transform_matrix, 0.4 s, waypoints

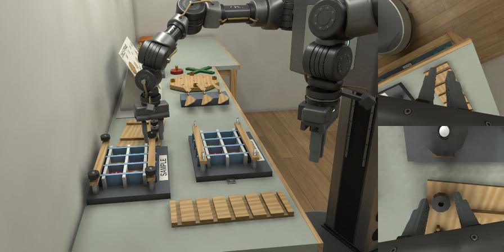R 638 -243 786, 0 0 -100, 99 -11 0, 42. L 441 310 922, 0 0 -100, 86 50 0, 17. Base. Camera 982 857 1304, -37 -85 -39, -91 41 -4
right matrix: 0.108 0.994 -0.001 0.638 0.994 -0.108 0.004 -0.243 0.004 -0.001 -1.000 0.786; gripper: 0.042
left matrix: -0.502 0.865 0.004 0.441 0.865 0.502 -0.001 0.310 -0.003 0.003 -1.000 0.922; gripper: 0.017
base: 0.000 0.000 0.000

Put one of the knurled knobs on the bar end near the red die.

right matrix: 0.109 0.994 0.000 0.638 0.994 -0.109 0.004 -0.242 0.004 0.000 -1.000 0.786; gripper: 0.017
left matrix: -0.502 0.865 0.004 0.440 0.865 0.502 -0.002 0.310 -0.003 0.002 -1.000 0.922
